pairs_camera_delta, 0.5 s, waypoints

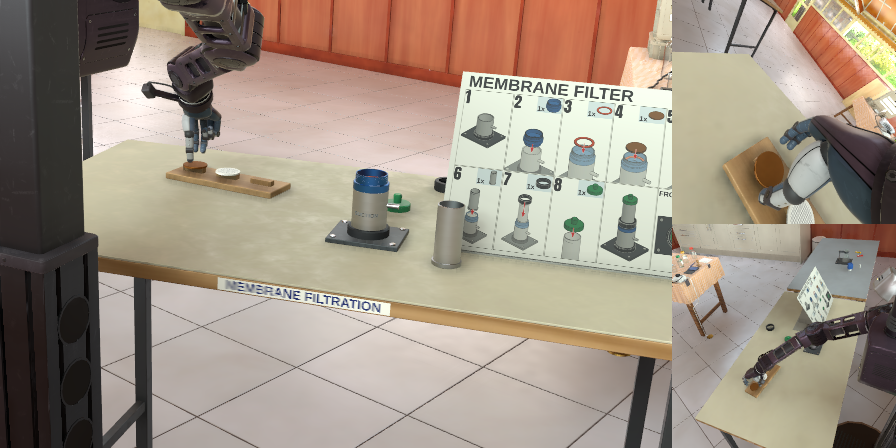R -271 -139 1897, -5 95 32, 11 -31 95, 60, tips 12 3 104, 20 75 105, 5 76 105, -9 34 55, -18 32 50. Base. Camera 1342, 5 -95 -32

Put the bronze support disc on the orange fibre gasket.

position x=+0 y=+20 z=+5 rotation rx=+0.4 ry=+0.0 rz=-0.1 grip=+1 thumb thumb_x=+0 thumb_y=-1 thumb_z=+0 index index_x=+0 index_y=+0 index_z=+0 middle middle_x=+0 middle_y=+1 middle_z=+0 ring ring_x=+0 ring_y=+0 ring_z=+0 little little_x=+0 little_y=+0 little_z=+0 | base forward=+0 left=+0 turn_left=+0.0
